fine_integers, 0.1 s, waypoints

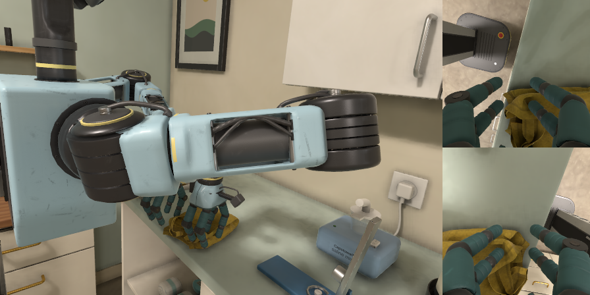R 323 -103 922, 0 0 -100, -97 -25 0, 36, tips 19 -26 131, 19 26 131, -19 26 131, -19 -26 131. L 287 33 922, 0 0 -100, 97 25 0, 35, tips 19 26 131, 19 -26 131, -19 -26 131, -19 26 131. Base. Camera -47 -575 1288, 62 74 -25, 78 -63 8
32297,-10251,92216,-24836,19211,-25,3577,1858,-2587,13131,1857,2611,13141,-1857,2560,13110,-1857,-2578,13119,28736,3305,92215,19233,24786,32,3543,1875,2566,13136,1857,-2597,13126,-1857,-2598,13130,-1857,2567,13097,0,0,0

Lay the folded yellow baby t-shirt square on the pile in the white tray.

30025,-10882,93722,-24672,19105,-300,3486,1855,-2593,13128,1857,2558,13134,-1857,2580,13108,-1857,-2588,13113,26431,2671,93736,19234,24794,-2,3449,1875,2574,13133,1857,-2545,13120,-1857,-2566,13122,-1857,2577,13091,-11,-2,-1
